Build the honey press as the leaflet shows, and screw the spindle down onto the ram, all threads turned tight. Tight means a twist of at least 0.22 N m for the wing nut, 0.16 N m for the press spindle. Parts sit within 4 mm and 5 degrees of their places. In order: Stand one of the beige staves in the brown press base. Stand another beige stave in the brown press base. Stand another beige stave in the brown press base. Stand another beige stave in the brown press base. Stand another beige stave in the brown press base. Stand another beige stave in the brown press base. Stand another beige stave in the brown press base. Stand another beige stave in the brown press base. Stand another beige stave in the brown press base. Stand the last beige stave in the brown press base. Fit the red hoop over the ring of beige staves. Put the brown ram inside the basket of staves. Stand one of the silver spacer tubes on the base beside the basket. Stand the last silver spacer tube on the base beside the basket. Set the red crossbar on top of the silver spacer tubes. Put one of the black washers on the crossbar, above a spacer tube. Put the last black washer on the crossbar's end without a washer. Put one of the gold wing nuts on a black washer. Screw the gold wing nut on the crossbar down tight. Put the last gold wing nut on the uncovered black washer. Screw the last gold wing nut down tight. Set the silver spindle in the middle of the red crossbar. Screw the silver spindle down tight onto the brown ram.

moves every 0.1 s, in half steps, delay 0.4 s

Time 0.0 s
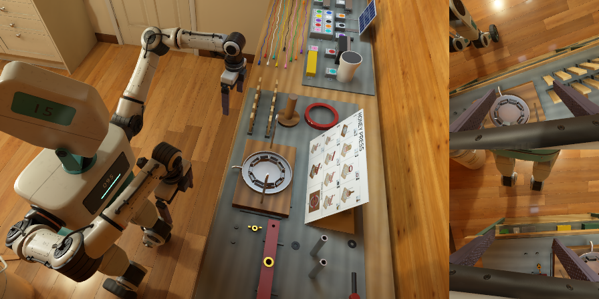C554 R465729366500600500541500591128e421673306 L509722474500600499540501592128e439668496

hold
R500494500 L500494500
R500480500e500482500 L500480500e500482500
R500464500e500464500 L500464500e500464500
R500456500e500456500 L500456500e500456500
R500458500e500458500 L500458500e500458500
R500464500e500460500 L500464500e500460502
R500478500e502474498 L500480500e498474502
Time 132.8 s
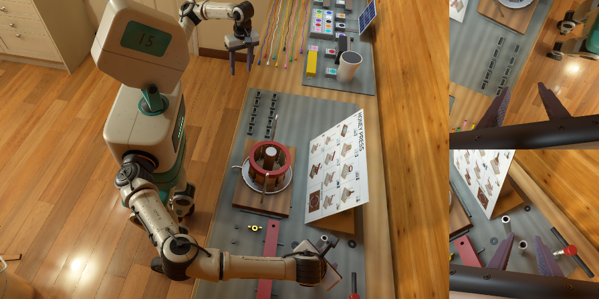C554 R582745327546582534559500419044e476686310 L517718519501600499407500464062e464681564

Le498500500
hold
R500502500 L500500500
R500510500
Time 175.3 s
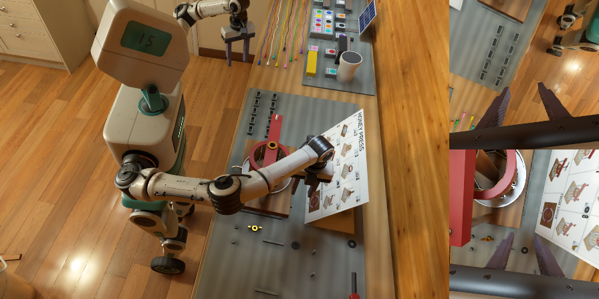C554 R570747382500600500598500483046e503682348 L514718529500600500407500464062e458684566

R488576437e488528464
R484572448
R487556468500498500500
R493542485
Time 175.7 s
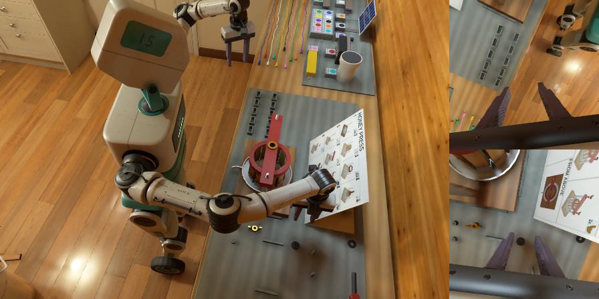C554 R572763365500600500599500484046e502690339 L514718529500600500407500464062e458684566

R497530497
R500524500
R500512500
R500504500
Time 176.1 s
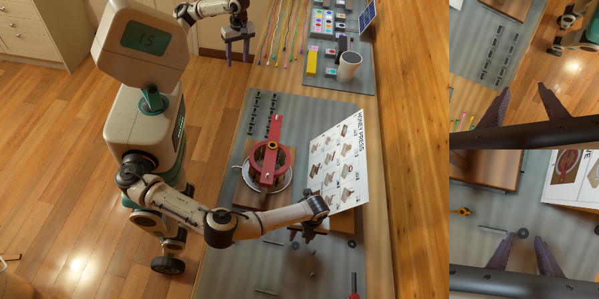C554 R570779354500600500599500485046e499696332 L514718529500600500407500464062e458684566

hold
hold
R500506500
R500514498
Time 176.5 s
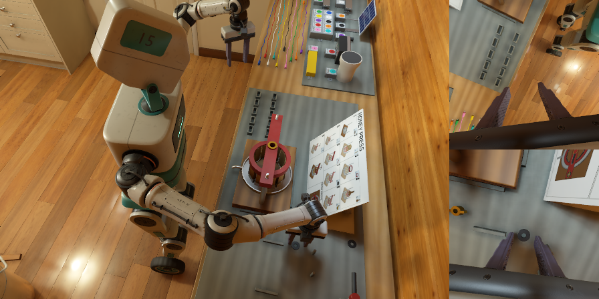C554 R569784353500600500599500485046e499699332 L514718529500600500407500464062e458684566

R500524498
R500530500
R500526500
R498518500
hold
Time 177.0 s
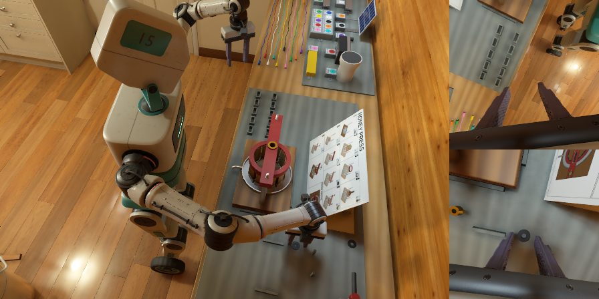C554 R569785353500600500599500485046e499700332 L514718529500600500407500464062e458684566

hold
hold
R502500500500500500460
R500500500500500500460
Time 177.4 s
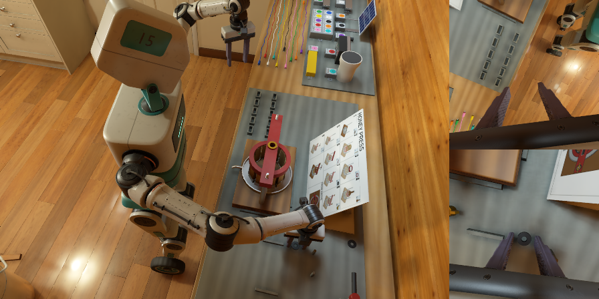C554 R569791353500600500599500485046e500703332 L514718529500600500407500464062e458684566

R500500500500500500460
hold
R500500500500500500469
hold
R500494500
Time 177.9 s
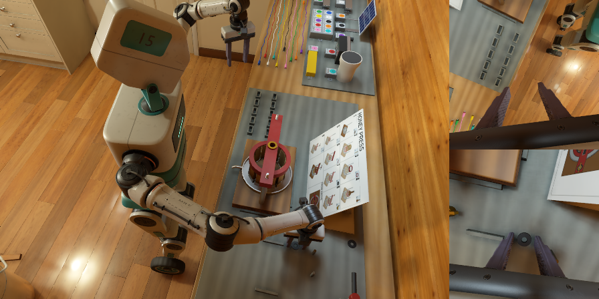C554 R569791353500600500599500485046e500703333 L514718529500600500407500464062e458684566

R500482500
R500460500
R500434500
R494414501
R485404507
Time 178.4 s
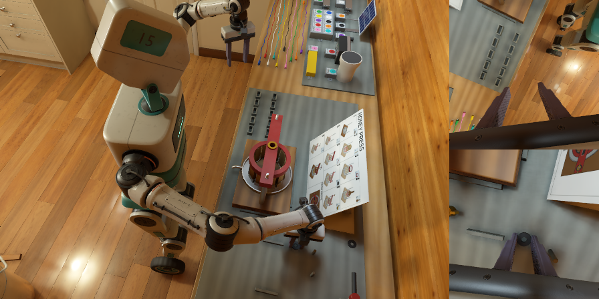C554 R569790353500600500599500485030e500702332 L514718529500600500407500464062e458684566

R477404517e484442491
R471406527e482444494
R466410539
R461416546
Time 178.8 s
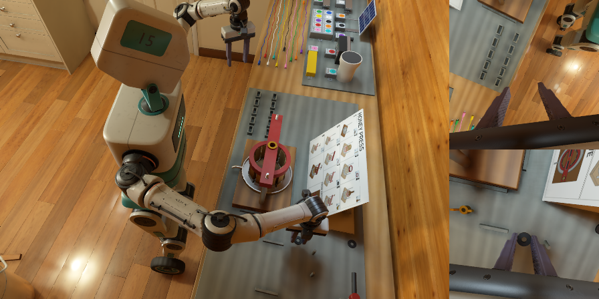C554 R568775353501600500599499485030e498696330 L514718529500600500407500464062e458684566

R461420552
R459424556
R457428563
R457432565
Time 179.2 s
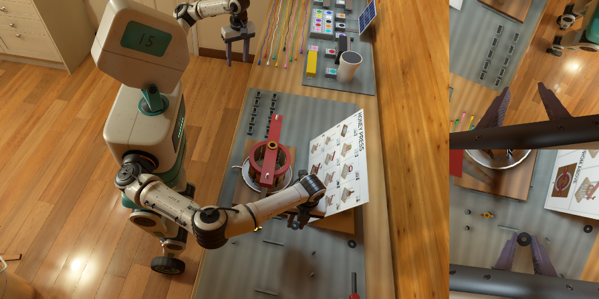C554 R562754360501600500599499485030e494684328 L514718529500600500407500464062e458684566

R458434567
R457438571e496458528
R456446569
R460454567
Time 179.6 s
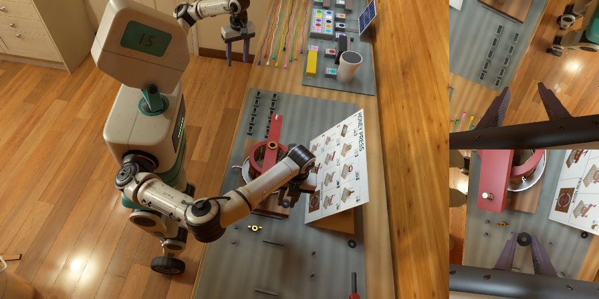C554 R553739371501600500599499485030e491675329 L514718529500600500407500464062e458684566

R469474554
R481498533
R491516516
R497522505
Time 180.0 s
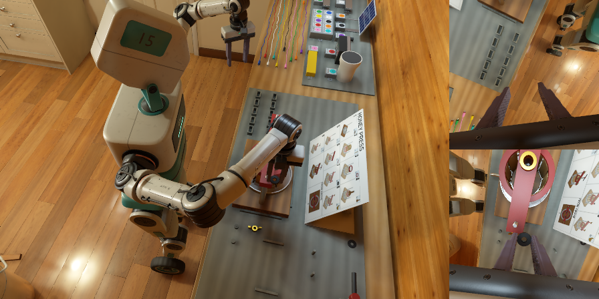C554 R542724388501600500599499485030e490666335 L514718529500600500407500464062e458684566

R500518500
hold
hold
hold
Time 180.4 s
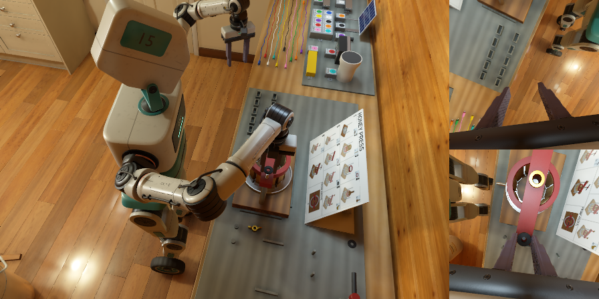C554 R539724395500600500599500485030e490664338 L514718529500600500407500464062e458684566

R502500498
R501502494
R500504492
R499506494
R500510498
R500516500
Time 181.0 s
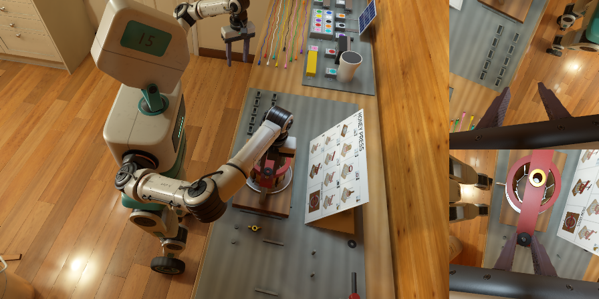C554 R539726395500600500599500485030e491665337 L514718529500600500407500464062e458684566

R500520500
R500520500500500500514
R500520500
R500518500
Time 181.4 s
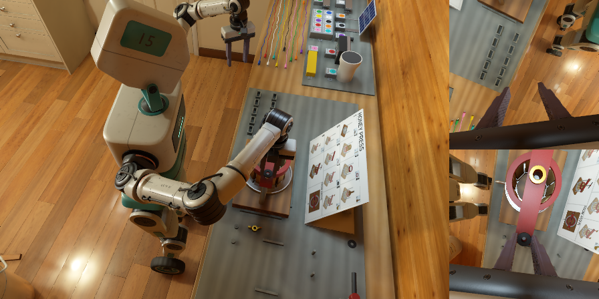C554 R539727393500600500599500485030e491666336 L514718529500600500407500464062e458684566

hold
R500502500
hold
hold
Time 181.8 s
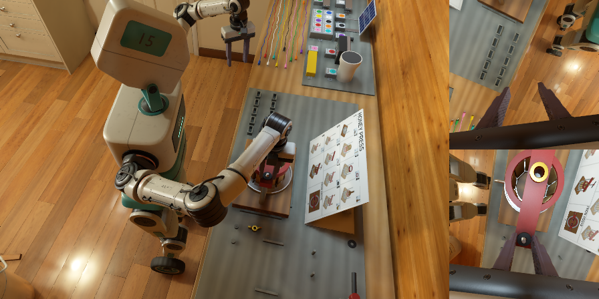C554 R539732394500600500599500485042e491668335 L514718529500600500407500464062e458684566

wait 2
R500488500
R500472498
R500456498
R500450490500500500503e487476505
R496462464
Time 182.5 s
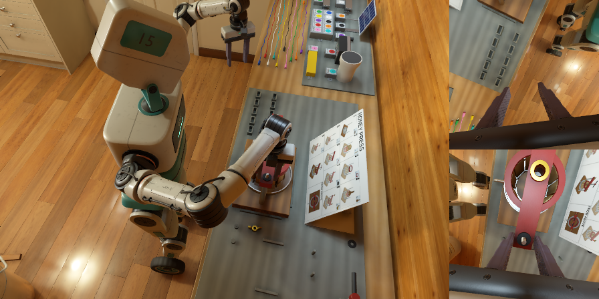C554 R539733394500600500599500485044e491668335 L514718529500600500407500464062e458684566

R493476434
R490486410
R487488398500502500500
R487490396502510500500
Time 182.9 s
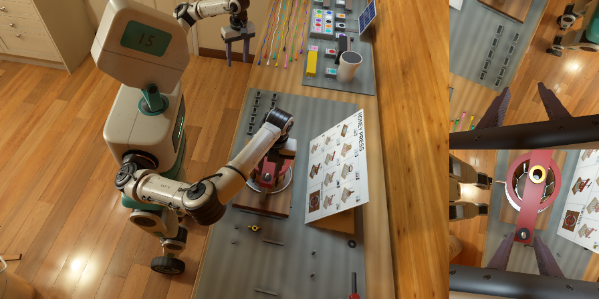C554 R539724392500600500599500485044e490665336 L514718529500600500407500464062e458684566

R487492398506518499500e445518441
R485494399510524498500e442522441
R485494399512528497500e441528446
R487494398511532495500
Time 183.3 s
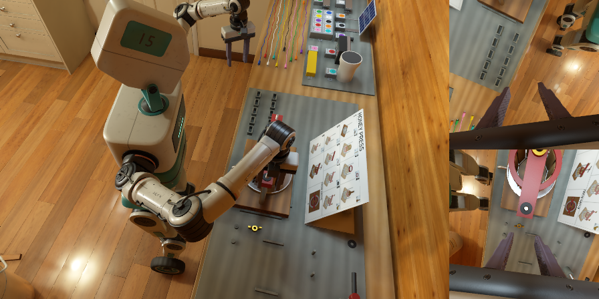C554 R537720374500600501599500485047e482667324 L514718529500600500407500464062e458684566

R487494398511532495500
R487496398511532493500
R487496398511532493500
R485496399511532493500
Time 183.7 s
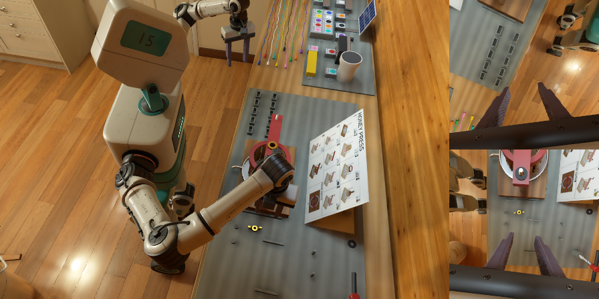C554 R534719354502600507595500470047e469672311 L514718529500600500407500464062e458685566

R487498398510532491500
R487500396508532490500e455526482
R485502399508530490500e458524485
R487502405508528490500e467522489
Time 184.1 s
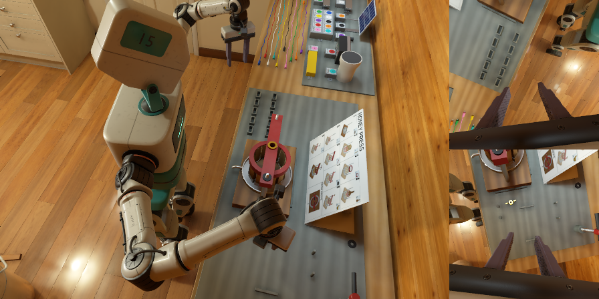C554 R531718332510598515585500448047e457680302 L514718529500600500407500464062e458685566

R489502414506526492500
R493502440503520495500
R496504464501512496500
R500502484
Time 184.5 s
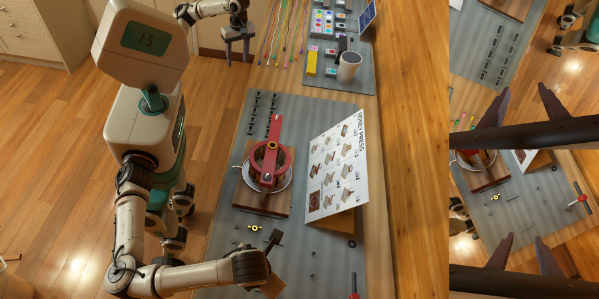C554 R528717306522595520568500427047e446687298 L514717529500600500407500464062e458684566

hold
hold
hold
hold
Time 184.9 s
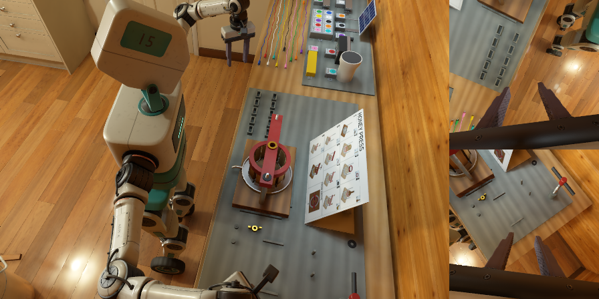C554 R526718292530593520556500417047e443690296 L514718529500600500407500464062e458685566

hold
B500500504
B500500510
B500500518
